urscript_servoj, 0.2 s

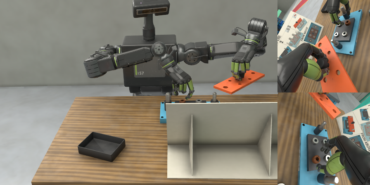R joints 101 4 -76 96 -98 73 -144, 390 162 90, -1 -1 -100, 51 86 -1, 40, tips 15 20 124, 23 74 126, 6 74 125, -10 40 66, -21 39 60. L joints -3 94 40 103 115 -88 -25, 369 410 161, 9 7 -99, -71 71 -1, 13, tips 16 -31 123, 24 -60 125, 5 -60 125, -10 -43 56, -22 -41 51. Torso joints 243. Base. Camera 1757 111 780, -89 -9 -44, -7 100 -6
servoj([1.7594, 0.0743, -1.3268, 1.6701, -1.7143, 1.2736, -2.5164]) # right
rq_move(150) # right
set_thumb([0.015, 0.020, 0.124]) # right
set_index([0.023, 0.074, 0.126]) # right
set_middle([0.006, 0.074, 0.125]) # right
set_ring([-0.010, 0.040, 0.066]) # right
set_little([-0.021, 0.039, 0.060]) # right
servoj([-0.0502, 1.6405, 0.7030, 1.7947, 2.0098, -1.5429, -0.4352]) # left
rq_move(219) # left
set_thumb([0.016, -0.031, 0.123]) # left
set_index([0.024, -0.060, 0.125]) # left
set_middle([0.005, -0.060, 0.125]) # left
set_ring([-0.010, -0.043, 0.056]) # left
set_little([-0.022, -0.041, 0.051]) # left
set_torso([0.243])
set_base([0.000, 0.000, 0.0000])

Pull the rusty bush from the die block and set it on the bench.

servoj([1.7539, 0.0775, -1.3316, 1.6792, -1.7245, 1.2673, -2.5079]) # right
rq_move(148) # right
set_thumb([0.015, 0.019, 0.124]) # right
servoj([-0.0443, 1.6505, 0.7100, 1.7857, 2.0117, -1.5534, -0.4346]) # left
rq_move(255) # left
set_thumb([0.017, -0.055, 0.114]) # left
set_index([0.022, -0.047, 0.120]) # left
set_middle([0.005, -0.049, 0.119]) # left
set_ring([-0.010, -0.042, 0.056]) # left
set_little([-0.021, -0.041, 0.051]) # left
set_base([0.000, 0.000, -0.0001])
